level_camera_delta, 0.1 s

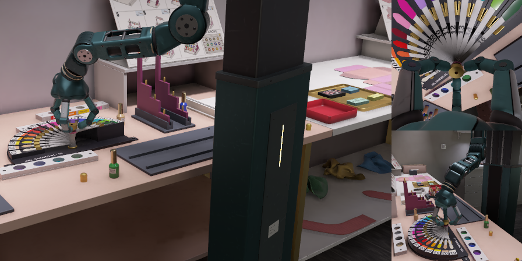R -315 504 1401, 1 100 0, 82 -1 -57, 30, tips 0 -22 137, 20 12 136, -21 12 136. Base. Camera 564, 1 33 94, 100 -4 0

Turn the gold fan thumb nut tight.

R500500501500469501495t500499500i496498500m504498500
